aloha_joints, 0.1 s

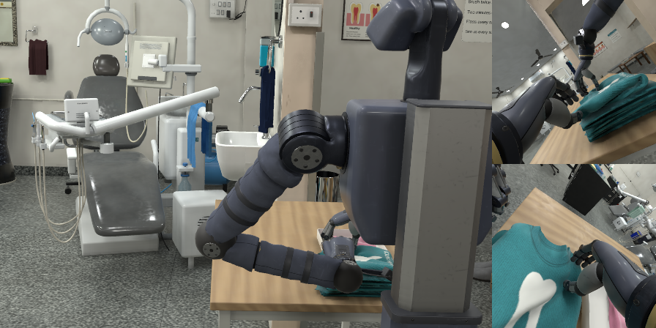R joints 62 20 -84 78 81 -43 -25, 540 45 89, 2 5 -100, 25 97 5, 44, tips 15 18 125, 21 76 125, 4 76 125, -12 77 122, -27 78 109. L joints 26 36 -104 120 -68 -94 100, 366 73 116, 76 -5 -64, -64 4 -77, 21, tips 15 -29 124, 21 -65 125, 4 -65 125, -13 -65 122, -28 -67 109. Torso joints 683. Base. Camera -1201 388 705, 98 -3 -21, -3 -100 3
[0.460, 0.624, -1.808, 2.097, -1.186, -1.644, 1.742, 0.22, 0.015, -0.029, 0.124, 0.021, -0.065, 0.125, 0.004, -0.065, 0.125, -0.013, -0.065, 0.122, -0.028, -0.067, 0.109, 1.081, 0.350, -1.467, 1.361, 1.406, -0.754, -0.433, 0.45, 0.015, 0.018, 0.125, 0.021, 0.076, 0.125, 0.004, 0.076, 0.125, -0.012, 0.077, 0.122, -0.027, 0.078, 0.109, 0.683, 0.000, 0.000, 0.000]

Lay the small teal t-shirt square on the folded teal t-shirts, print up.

[0.466, 0.640, -1.785, 2.165, -1.109, -1.636, 1.692, 0.22, 0.015, -0.028, 0.125, 0.021, -0.065, 0.125, 0.004, -0.065, 0.125, -0.013, -0.065, 0.121, -0.027, -0.067, 0.110, 1.077, 0.350, -1.467, 1.356, 1.408, -0.750, -0.440, 0.46, 0.014, 0.017, 0.124, 0.020, 0.076, 0.126, 0.004, 0.076, 0.125, -0.012, 0.076, 0.122, -0.027, 0.079, 0.109, 0.683, 0.000, 0.000, 0.000]
